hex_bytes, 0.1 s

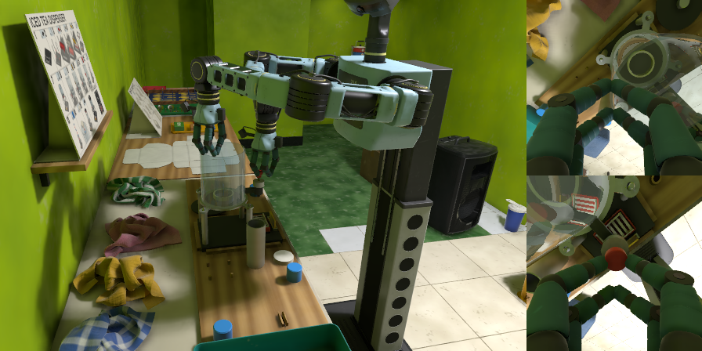R 13 477 1117, -1 100 1, 46 -1 89, 14, tips 18 -13 129, 19 17 131, -19 5 127, -19 -5 126. L -141 380 1045, 0 100 -1, 47 1 88, 0, tips 18 2 131, 19 -9 132, -19 -7 131, -19 5 130. Base. Camera 1484, 1 40 92, 100 -2 0

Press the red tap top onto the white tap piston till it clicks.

7F88027FF800800800FFD8008008008008008008008008008008008007FE8027EE800800800FFF7FF7F07F78008117F680081B7EB8007EA7F9800800800
